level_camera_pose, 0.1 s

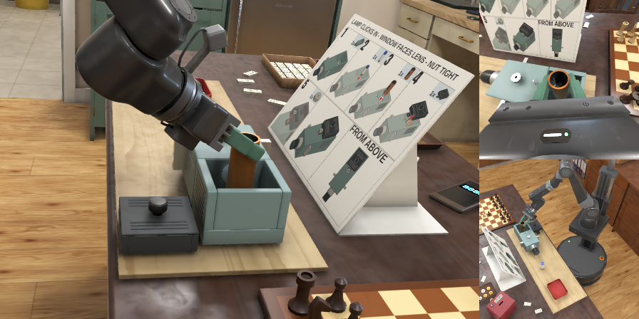R 44 301 701, 71 57 41, 50 0 -87, 37. Base. Camera 443, 5 42 91, 99 -12 0
R511575425571557541550500413037 B500500500

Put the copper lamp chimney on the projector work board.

R510564426571557541550500413028
